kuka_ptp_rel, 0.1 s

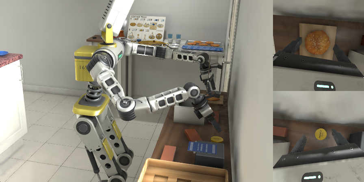R joints 51 46 -37 83 -123 71 5, 614 -321 92, 57 15 -81, 25 -97 0, 86. L joints 76 32 -74 63 -110 72 15, 639 220 62, 34 -9 -93, -25 -97 0, 107. Torso joints 415. Base. Camera 448 -1672 732, -14 93 -35, 99 15 2

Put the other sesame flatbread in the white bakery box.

L: PTP_REL {A1 -0.64, A2 -0.52, A3 -0.20, A4 -0.89, A5 -0.25, A6 -0.92, A7 -0.24}
